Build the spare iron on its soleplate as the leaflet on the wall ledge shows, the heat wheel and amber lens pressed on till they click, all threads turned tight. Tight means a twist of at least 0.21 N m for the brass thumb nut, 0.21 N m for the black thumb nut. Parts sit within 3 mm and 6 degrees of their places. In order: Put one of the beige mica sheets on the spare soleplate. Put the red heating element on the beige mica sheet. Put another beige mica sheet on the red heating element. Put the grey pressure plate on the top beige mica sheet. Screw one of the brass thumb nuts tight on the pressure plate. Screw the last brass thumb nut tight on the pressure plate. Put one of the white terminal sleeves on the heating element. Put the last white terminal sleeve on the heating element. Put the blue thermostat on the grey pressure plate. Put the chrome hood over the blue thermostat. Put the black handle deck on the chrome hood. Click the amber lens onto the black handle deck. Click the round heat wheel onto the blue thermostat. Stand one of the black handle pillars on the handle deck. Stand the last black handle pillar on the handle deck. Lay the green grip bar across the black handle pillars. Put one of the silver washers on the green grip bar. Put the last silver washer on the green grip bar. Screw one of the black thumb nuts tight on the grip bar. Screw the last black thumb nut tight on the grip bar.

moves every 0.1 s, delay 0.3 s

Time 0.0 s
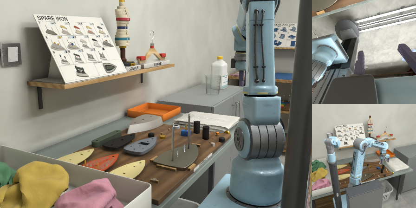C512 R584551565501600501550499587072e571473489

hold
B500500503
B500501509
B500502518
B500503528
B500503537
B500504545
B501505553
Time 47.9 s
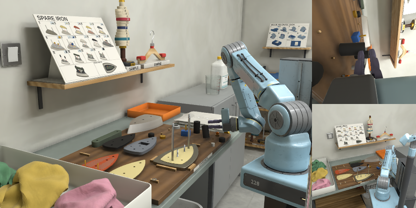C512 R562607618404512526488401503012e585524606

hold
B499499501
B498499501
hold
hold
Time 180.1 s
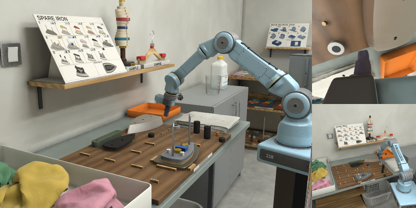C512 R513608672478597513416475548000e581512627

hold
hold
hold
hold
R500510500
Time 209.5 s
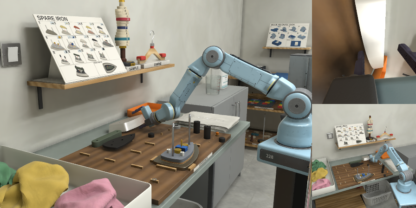C512 R479618655424550542456413524072e567529625

R496502500
R494502502
R492501504
R494499503
R496498501
R498495501
R498493502
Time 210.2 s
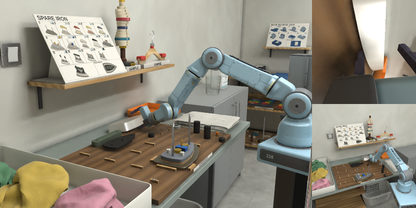C512 R476619656424550542456413524072e566531624

R497491502
R496489502e503496502
R495489503500500499500e502495499
R495489504499499498500
R494490502498499497500
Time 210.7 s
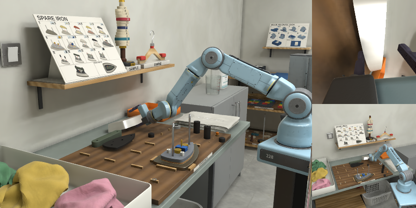C512 R475616656424550541456413524072e566530623

R495491504498500495500
R494491504498500494500
R493491503497500494500
R493491504496500493500
R493491504495500491500
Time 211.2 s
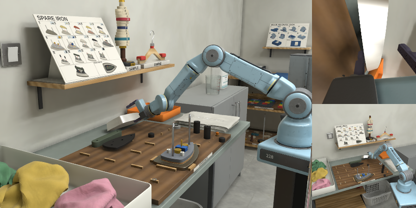C512 R472611658426554540453416526072e566527621

R493492504495500491500
R492493504495500491500
R491494505495500490500
R490495504495500491500
R492498504495500492500
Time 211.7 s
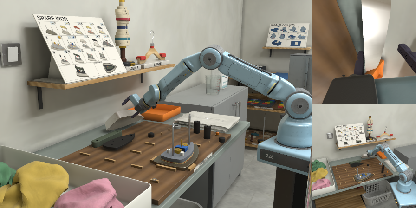C512 R468606660435568535440427532072e561528609

R494499503497500494500
R497500502498500496500
hold
R500500501500500500500
hold
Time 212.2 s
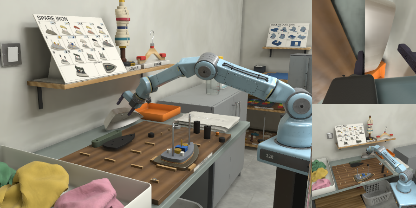C512 R464603663447580528430440538072e556538606

hold
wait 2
R500500500498504502478
R500500500496507503500
R499500500496507504500
R499500501496507504500
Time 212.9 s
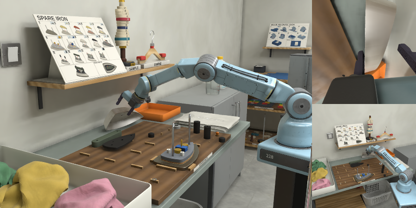C512 R464603663448581528429441538072e555539606

R499499501496508504500
R499499501496508503500
R500500500498505502500
hold
hold
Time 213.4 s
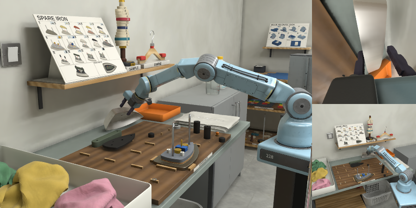C512 R463603663446579529438440550050e555538605

hold
R500500500500499500460
R500500500500499500460
R500500500500500500460
R500500500500500500460
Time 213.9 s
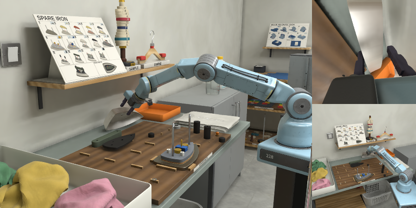C512 R463603663446579530443440555050e555538604

hold
hold
hold
hold
R502495499503500506500
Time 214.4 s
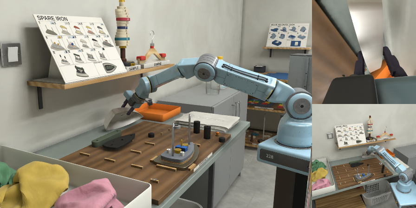C512 R463603663446579530442440555039e555538605

R504489497507500512500
R507482495508501514500e515467501
R508482494507501512500
R509478492506500511500
R511466484504500507500
R513456477
